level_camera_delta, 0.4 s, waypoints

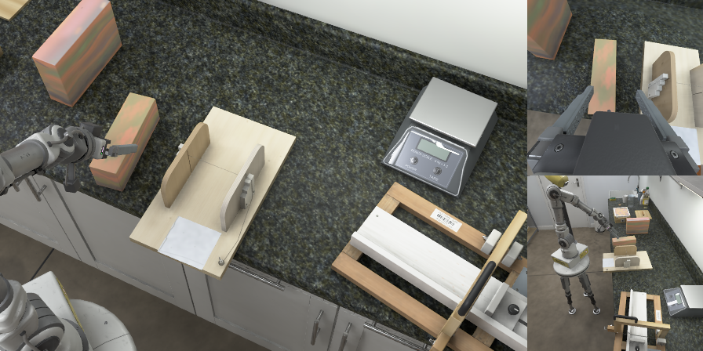R -334 1149 813, 23 78 58, 93 -1 -36, 80. Camera 1298, -1 85 53, 100 1 0

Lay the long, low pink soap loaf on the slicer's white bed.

R476512510506494499500
